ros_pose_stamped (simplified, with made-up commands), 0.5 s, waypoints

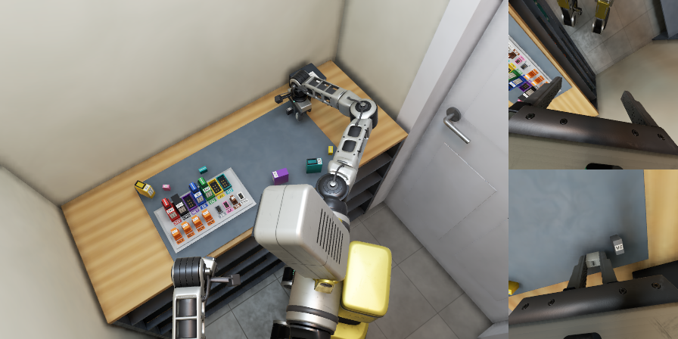R 220 -675 40, 0 0 -100, 65 -76 0, 23. L 317 127 328, 0 0 -100, 0 100 0, 110. Base. Camera 97 259 1301, 17 -45 -88, -97 -24 -6
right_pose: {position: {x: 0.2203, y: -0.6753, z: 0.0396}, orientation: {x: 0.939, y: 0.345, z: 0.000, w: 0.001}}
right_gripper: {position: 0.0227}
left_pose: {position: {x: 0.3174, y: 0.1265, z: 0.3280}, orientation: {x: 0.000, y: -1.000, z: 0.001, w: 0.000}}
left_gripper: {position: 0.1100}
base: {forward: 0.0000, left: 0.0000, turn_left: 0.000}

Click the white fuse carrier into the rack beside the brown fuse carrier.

right_pose: {position: {x: 0.2433, y: -0.6122, z: 0.0854}, orientation: {x: 0.936, y: 0.352, z: 0.000, w: 0.002}}
right_gripper: {position: 0.0137}
left_pose: {position: {x: 0.3176, y: 0.1260, z: 0.3280}, orientation: {x: 0.000, y: -1.000, z: 0.000, w: 0.000}}
base: {forward: -0.0001, left: 0.0000, turn_left: 0.000}
